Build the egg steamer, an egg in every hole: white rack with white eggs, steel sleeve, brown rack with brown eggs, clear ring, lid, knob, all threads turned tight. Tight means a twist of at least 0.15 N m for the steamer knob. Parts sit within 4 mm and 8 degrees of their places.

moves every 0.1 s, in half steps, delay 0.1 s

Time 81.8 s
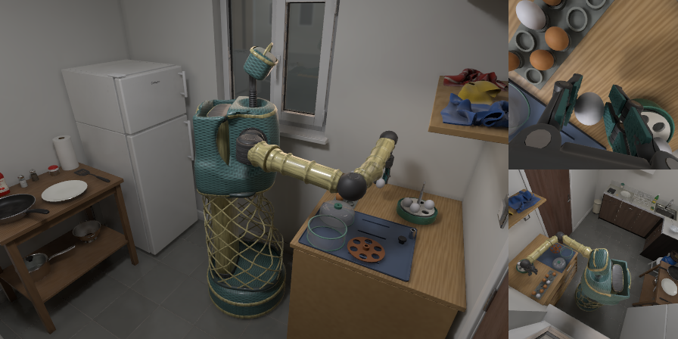C528 R676703605500600499600500501044e599657514

R620498457498468496500e527488538
R610500462498470496500e527492541
R594498466498474496500e524494539
R567500474498482496500
R542500485500488497500
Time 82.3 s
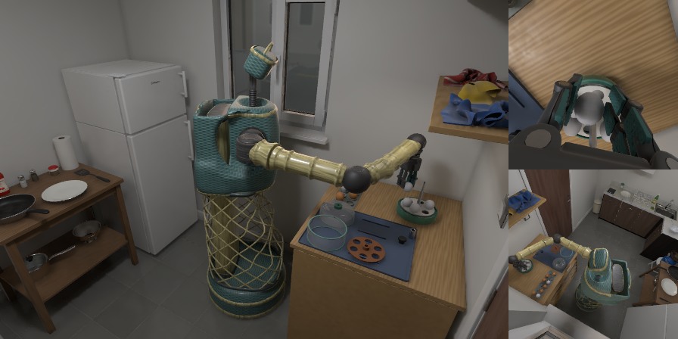C528 R702702595501600499597499525044e605655524

R519502494
hold
hold
hold
R501512498
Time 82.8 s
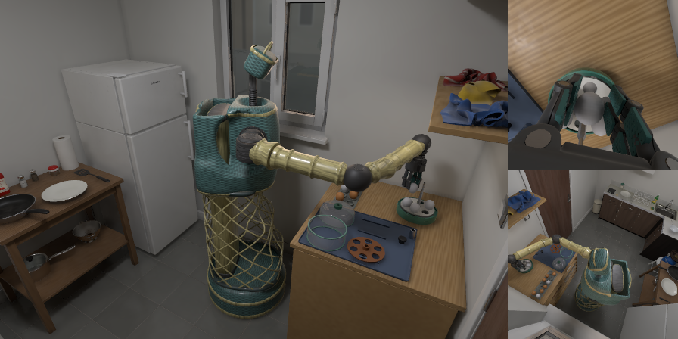C528 R705702594502600499596499528044e606655525

R502526497
R502544497e498528499
R500556500e497532498
R497556500e497530498
R500540500500500497500e498522499
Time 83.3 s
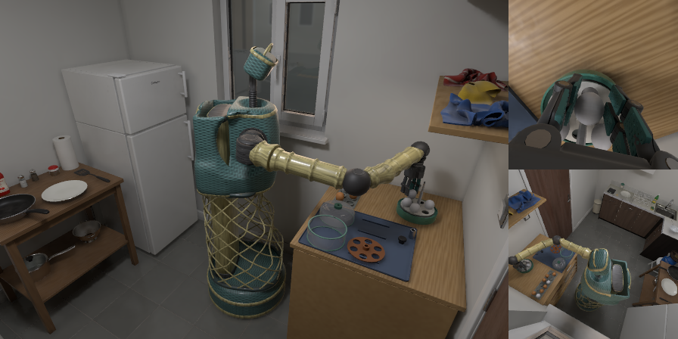C528 R705714594501600499596499528044e606661525

R499528502
R499518502500500500510
hold
hold
hold
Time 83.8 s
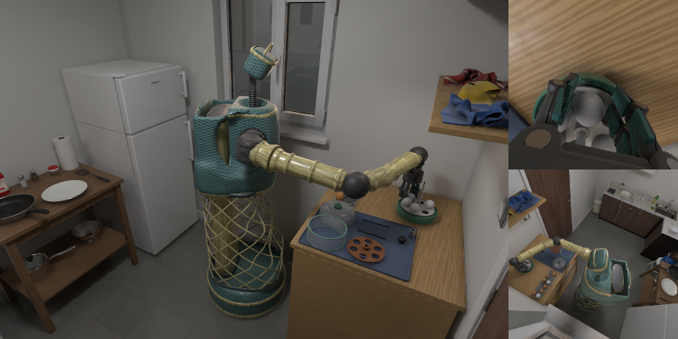C528 R705718594502600499596498528054e606664525

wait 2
R500486500
R497468500
R489442505500496500500
R475428512500488500500
R441446529500468500500
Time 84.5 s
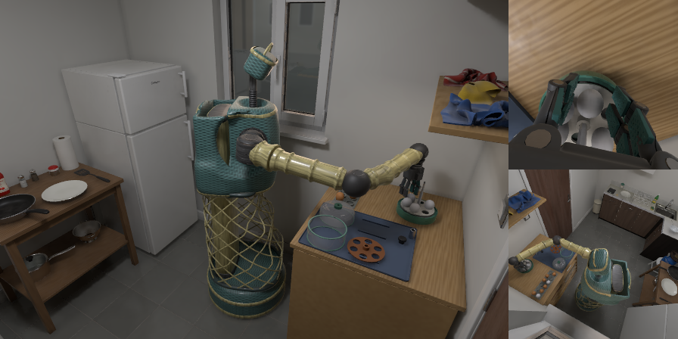C528 R703708595502600499595498532054e605658523

R403480545499450502500e474498460
R384506551500442503500e473512459
R382514554500438503500e477516467
R381516556500438503500e481518475
R381516556500438503494e483516479
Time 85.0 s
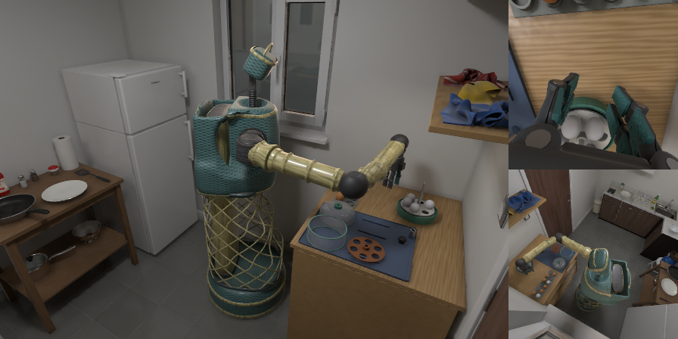C528 R674707608503600500566498575054e599659514

R381514556500438503500e487512484
R382516554499438504500e492506490
R382516554499438504500e496510495
R383514555499440504500e502512504
R392514549499446504500e504512505
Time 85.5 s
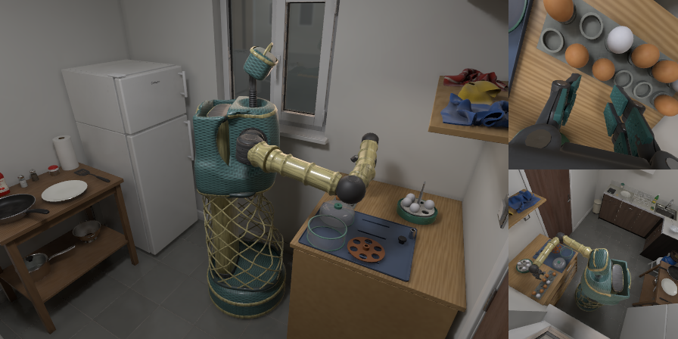C528 R646710621502600500521499598048e597662512

R407512542500452503500e506506509
R434510532500466503500e505508506
R459506520500478503500e506504509
R482504509e502506504
hold
